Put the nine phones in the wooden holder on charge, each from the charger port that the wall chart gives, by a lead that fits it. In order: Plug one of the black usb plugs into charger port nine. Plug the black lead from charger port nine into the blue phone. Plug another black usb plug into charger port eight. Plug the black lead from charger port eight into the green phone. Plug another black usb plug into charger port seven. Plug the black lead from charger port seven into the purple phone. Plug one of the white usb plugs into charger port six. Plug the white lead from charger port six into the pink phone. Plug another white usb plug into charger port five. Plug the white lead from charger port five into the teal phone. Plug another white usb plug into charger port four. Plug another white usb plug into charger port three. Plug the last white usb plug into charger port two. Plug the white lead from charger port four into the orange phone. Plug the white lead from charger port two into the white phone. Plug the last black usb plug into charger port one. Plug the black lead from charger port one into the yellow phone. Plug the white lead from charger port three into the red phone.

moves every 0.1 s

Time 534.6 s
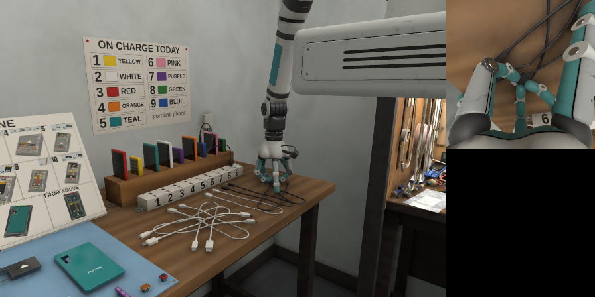C514 R540587492500600500407500537015t500485633i610464632m509513632r491513633l388464630e552433449

Rt500506497i494502505l507502506
Ri493502506l507502506
Ri494502505l506502505
Rt500506496i494502505r503495496l506502505
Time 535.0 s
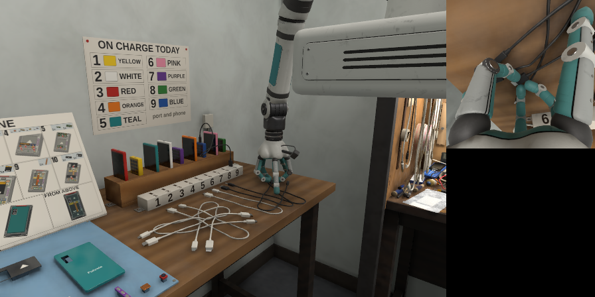C514 R540587492500600500407500537015t500485633i604466637m508513633r491513633l395466636e552433449

Ri496502503m497494496
hold
Ri497501502
hold
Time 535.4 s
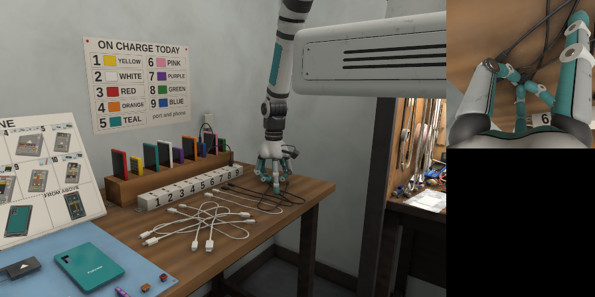C514 R540587492500600500407500537015t500486633i602467638m507513633r491513633l398467639e552433449

R500498500i496501503
R500495500
R500494499
R501495499i499500500l501500501
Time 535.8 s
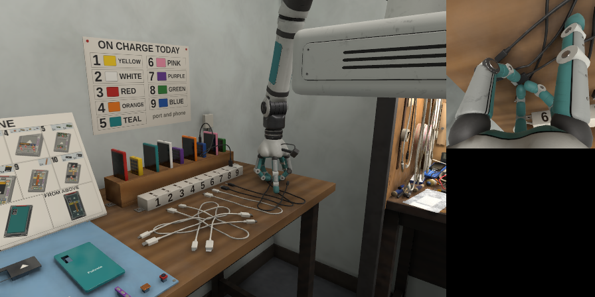C514 R540586492500600500407500537014t500486633i599468641m507513633r491513633l399467640e552431448

R497494497500496500500
R489489494500490500500
R480488491500482500500
R473492489500476500500
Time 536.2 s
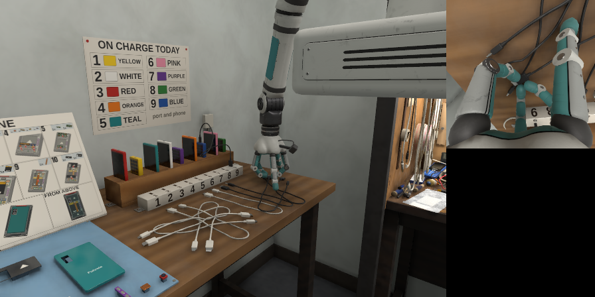C514 R535582490500600500403500523014t500486633i595469643m507513633r491513633l401468641e549428447

R472501487500475500500
R477509489500478500500
R486513493500486500500
R494511497500494500500
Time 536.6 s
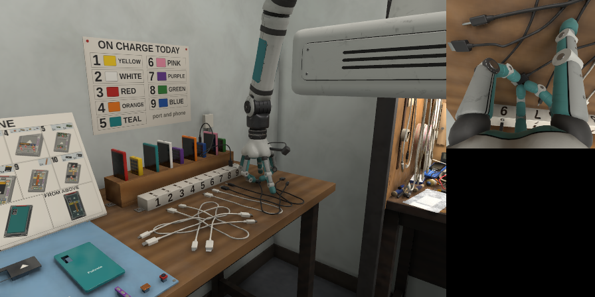C514 R526585486501600500400501492014t500486633i594469643m507513633r491513633l402468641e542431445

R499507499
R501505499
R501505498500500501500
hold
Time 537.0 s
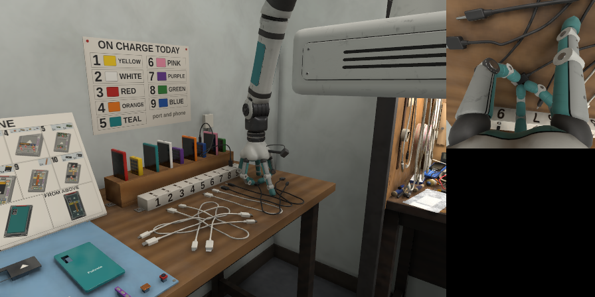C514 R525587486501600499400501490014t500486633i596468642m507513633r491513633l401467640e541433445

hold
R500499500500500500500
hold
hold
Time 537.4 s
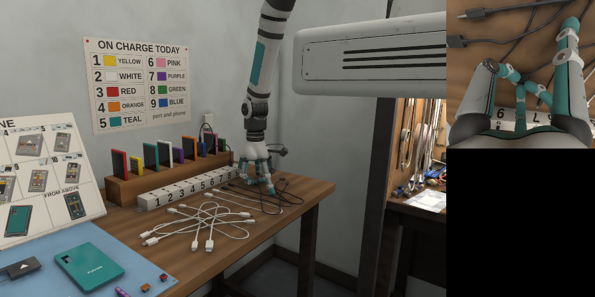C514 R525587487502600499401502490014t500486633i596468643m507513633r491513633l401467640e541433445

hold
hold
R501499499500500500500
hold
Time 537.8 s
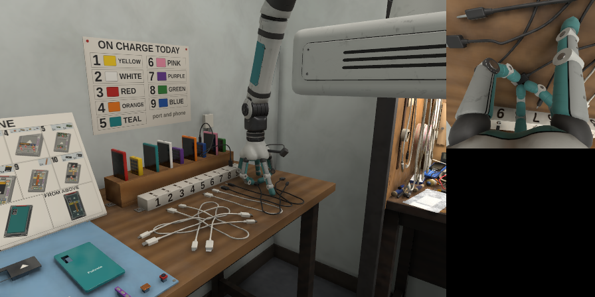C514 R525586487502600499401501490014t500486633i596469643m507513633r491513633l401467640e541432445

hold
hold
Rt500505497i505499497m499496497r502496497l498500499
Rt500502499i501500499m500499499r501499499l499500500
Rt500499500i500499500m500501500r500501500
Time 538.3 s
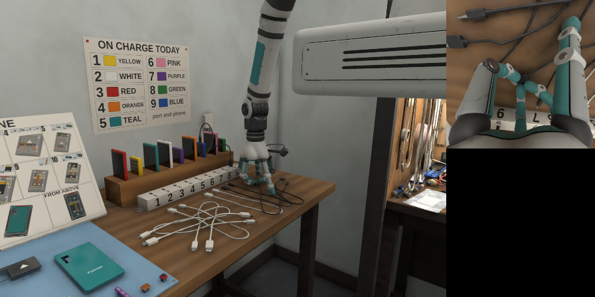C514 R525586486502600499401501490014t500486633i597468642m507513633r491513633l400467640e541432445

Ri499500501r499501500l501500500
Rt500498500m501501500
Rt500498500m501501500r499502500
Rt500496500i503499498m503503500r498503500l495498497
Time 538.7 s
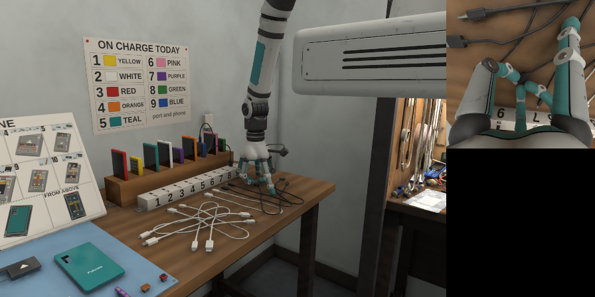C514 R525586487502600499401501490017t500484633i596468643m508514633r491514633l403468642e541432445

Rt500495500i503499498m504503500r497503500
Ri510497493l488496491
R500500500i513496490l489497491
Ri509497493l489497490
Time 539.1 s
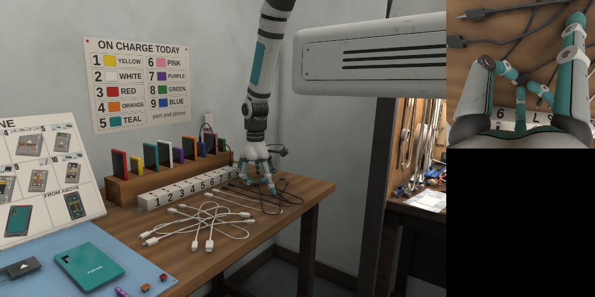C514 R525587487502600499401501490026t500479633i603466638m511517633r488517633l395465636e541432445

Rm501500500
Ri505499496
Ri505499495
hold
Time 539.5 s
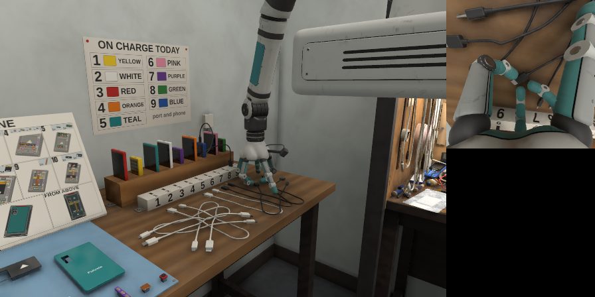C514 R525587487501600499401501490026t500479633i609464633m512517633r488517633l392465634e541432445

R501498499t500502500i503499497m499499500r501498500
R502492499501501501500t500502499m499499500r501498499
R502484498t500506496i498501502m497496497r503495496l497499497
R502473498501500501500t500502500i501500500m499498500r501498500l495498495
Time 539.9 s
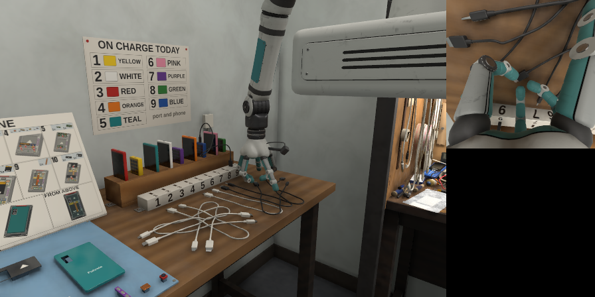C514 R525584486501600500400501491022t500481632i612464629m511516632r489515632l392465634e542429444

R501464499t500503498i498500502m498497498r502497498l496499496
R501461499t500499502i501499499m500500502r500501502l495498495
R501466499t500499501m500500501
R500479499i501500499
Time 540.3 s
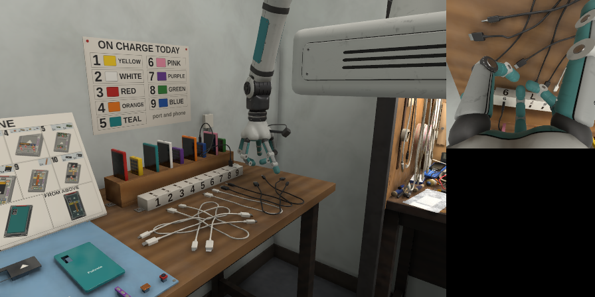C514 R525569486500600501400500491019t500483632i612463630m510514632r490514632l392464633e544417439

R500492499499500500500
Rl498500498
R501500500
hold
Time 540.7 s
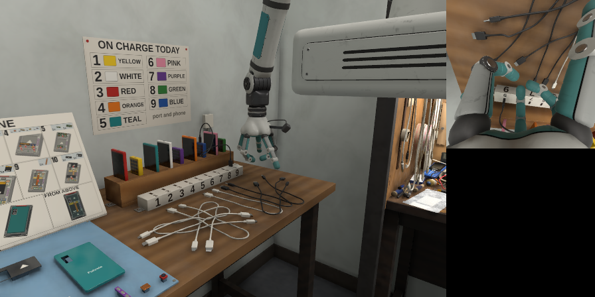C514 R525567486500600500400500491019t500482632i613463629m510514633r490514633l393465634e544416439

Rl495498495
hold
hold
R500478499
R500455500
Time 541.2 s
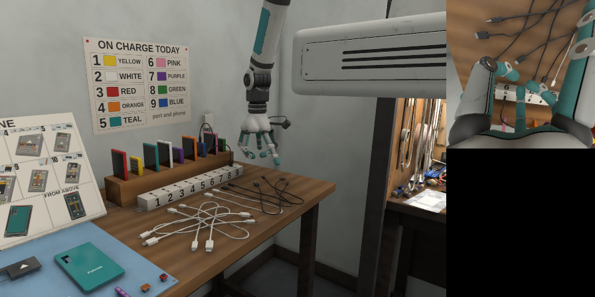C514 R525561486500600500400500491019t500482632i613463629m510514633r490514633l392464633e545413438

R501441500500500500500
R501440498499502499500
R500451499499509500500l498500498
R500466499500517500500
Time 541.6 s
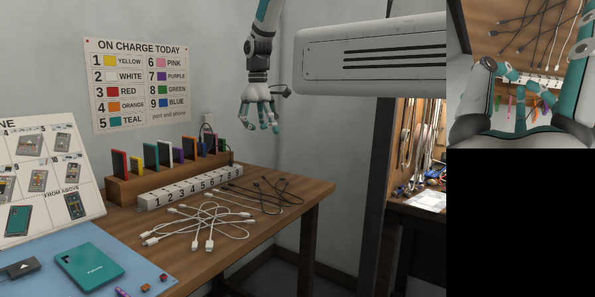C514 R525539486500600500400500500019t500482632i613463629m510514633r490514633l392465634e549398427

R501480500501525500500
R501488500501530500500l497499497
R501492499501532501500
R500492499501532501500
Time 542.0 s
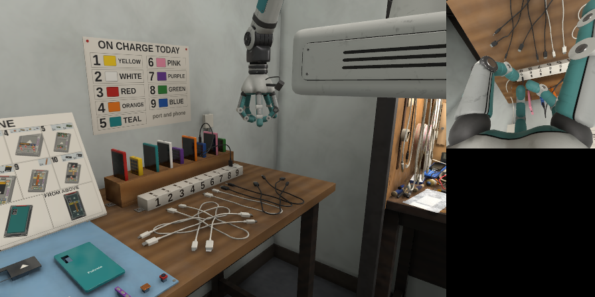C514 R525534486500600502409499543019t500482632i613463629m510514633r490514633l394466635e551394423

R501492499500532501500
R501492498500532501500
R501492498501532501500
R501492498501532502500
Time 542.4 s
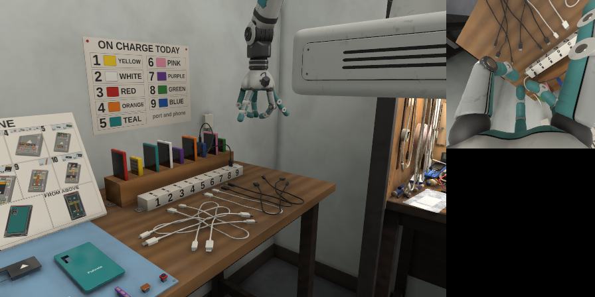C514 R525531486499600503439498579019t500482632i613463629m510514633r490514633l394466635e551392421

R501492498501533502500
R501492499501533501500
R501492498500532501500
R501493496500532502500
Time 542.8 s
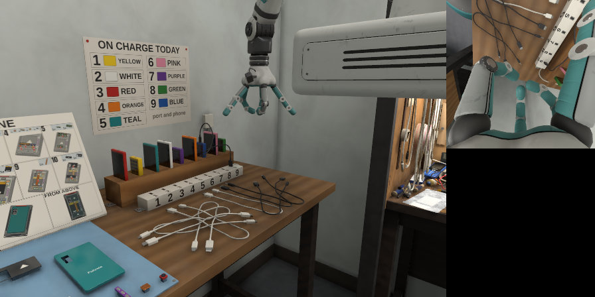C514 R525528485499600504484496599019t500482632i613463629m510514633r490514633l394466635e552390419

R501494495500532502500
R501495494500532502500
R502497494499532501500
R502498494499533501500
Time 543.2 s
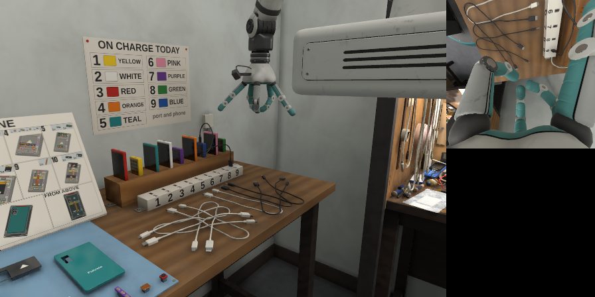C514 R526526483499600504531497595019t500482632i613463629m510514633r490514633l394466635e553388417

R502500494499533501500
R501502494499532501500
R501504495498532501500
R501505496498532500500
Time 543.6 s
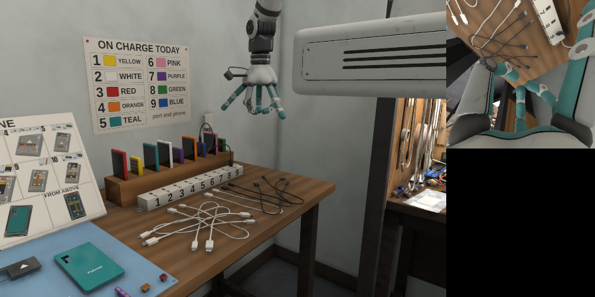C514 R526528481499600502572499569019t500482632i613463629m510514633r490514633l394466635e553388417

R502506498499532500500
R501506498499532500500
R501506498499533500500
R501506498499533500500
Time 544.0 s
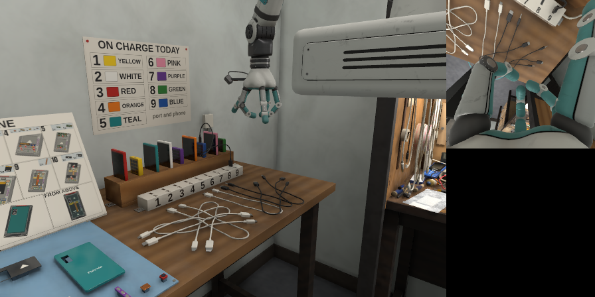C514 R526530480500600501594500534019t500482632i613463629m510514633r490514633l394466635e552390418

R501507498499532500500
R501510499499530500500
R501527499499521500500
R501545499500510500500
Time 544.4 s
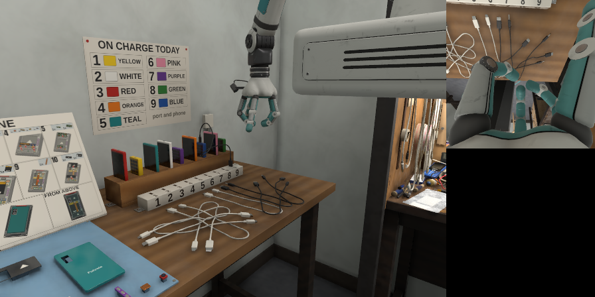C514 R526539480500600499600500491019t500482632i613463629m510514633r490514633l394466635e550394423

R501558499
R501560499
R501552498
R501540498
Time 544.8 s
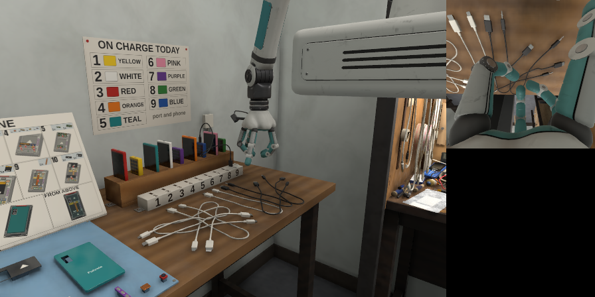C514 R526563480501600499600499490019t500482632i613463629m510514633r490514633l394466635e545409435

R501522499502500501500
R501507499
hold
R500499499500500500500
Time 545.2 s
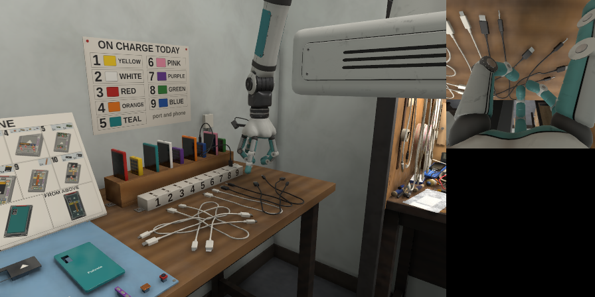C514 R526567480500600500600500490019t500482632i613463629m510514633r490514633l394466635e544413437

hold
hold
hold
R501510499500498500500
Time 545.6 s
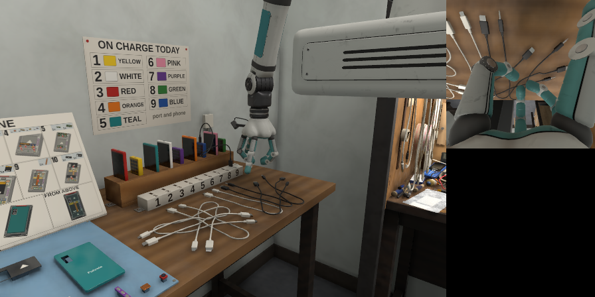C514 R526567480500600500600500490019t500482632i613463629m510514633r490514633l394466635e544413437

R501521498500496500500
R501526498500495500500
R501525499500495500500
R501525499
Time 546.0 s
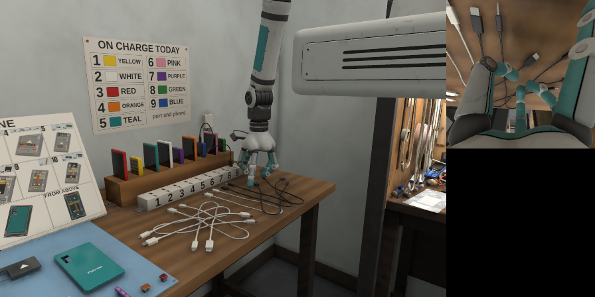C514 R526579479500600500600500497019t500482632i613463629m510514633r490514633l394466635e542421441

R501524499
R501520499
R501516499
R500511500
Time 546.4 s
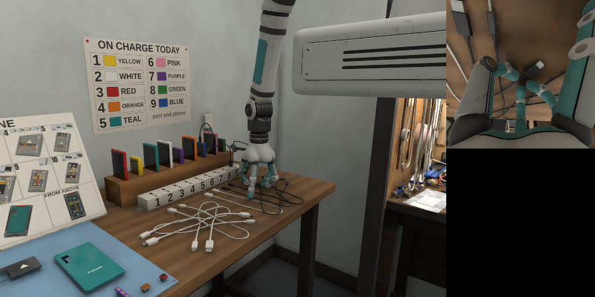C514 R526587479500600500600500497019t500482632i613463629m510514633r490514633l394466635e541429444

R500508499
Rl496499496
Rl495498495
R501501499l494498495
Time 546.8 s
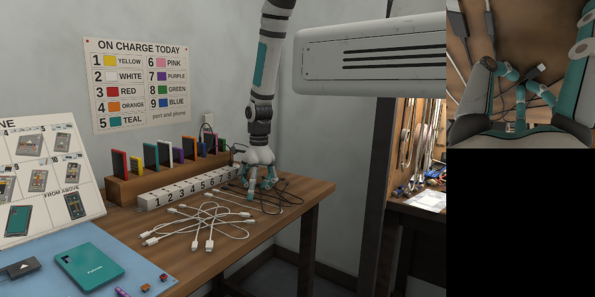C514 R526588479500600499600500497019t500482632i613463629m510514633r490514633l392465634e541431445

Rr499500500l494498494
Rl493498493
Rt500501500m499499500r501499500l495499495
Rt500504500m497496500r503496500l497499497
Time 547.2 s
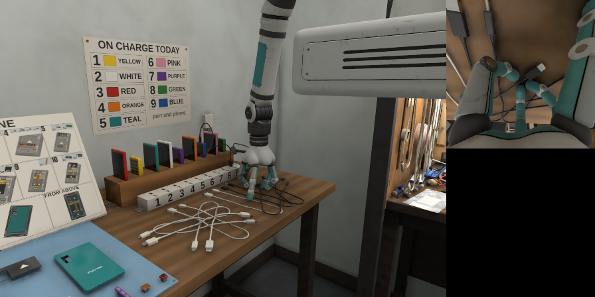C514 R526588479500600500600500497018t500483632i613463629m510514632r490514632l389464631e541431445

hold
Rt500504501
Rt500504501m497497501r502496501
Rt500504501m498497501r502497501
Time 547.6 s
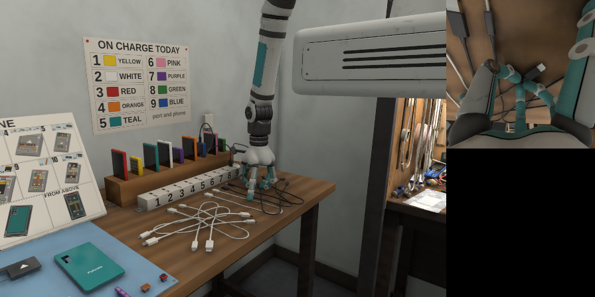C514 R526588479500600500600500497008t500488632i613463629m507510632r493509632l390464631e541431445

R501500499t500504500m497496500r503496500
Rt500505500m497496500r503496500
Rt500505500m496496501r504496501
Rt500505500m499500500r505496502
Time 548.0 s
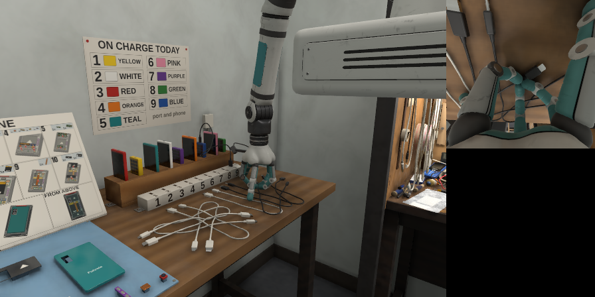C514 R526588479500600500600500497002t500492634i613463629m506507634r493507634l390464631e541431445

Rt500501499m498499499r502499499
Rt500509493i497501502m494493493r506494493l499500499
Rt500514487i494502505m491488488r509490488l502501502
Rt500518484i494502505m489485485r512486485l505501504
